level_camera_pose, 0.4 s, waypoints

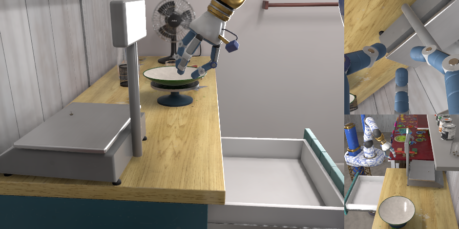R 30 186 846, -51 86 8, -86 -49 -16, 32, tips 0 -30 147, 18 11 147, -18 11 147. Camera 438, -1 34 94, 100 2 0
R507547462449586508414451484032t500500500i500500500m500500500

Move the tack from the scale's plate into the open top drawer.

R502552473440580508421439511021t500511500i498499500m502499500
